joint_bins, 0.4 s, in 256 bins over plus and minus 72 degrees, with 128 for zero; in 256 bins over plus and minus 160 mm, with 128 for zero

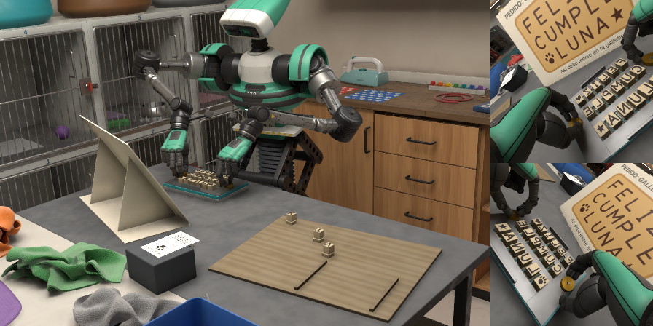R joints 112 31 -116 100 -120 47 -107, 567 -20 43, 2 8 -100, 96 26 4, 36, tips 15 21 124, 23 72 125, 6 73 126, -10 40 66, -21 39 59. L joints 55 44 -41 99 51 -70 21, 595 178 50, 2 -7 -100, -95 30 -4, 10, tips 21 -37 122, 23 -61 124, 5 -64 125, -10 -40 59, -21 -40 53. Torso joints 224. Base. Camera 2005 1133 667, -80 -51 -32, -52 85 -6

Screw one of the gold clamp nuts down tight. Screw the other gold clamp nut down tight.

128 128 128 129 128 128 128 97 128 128 128 128 128 128 128 128 128 128 128 128 128 128 128 135 123 129 106 165 122 64 0 129 127 127 128 128 128 128 129 128 128 127 126 127 127 126 128 128 128 128
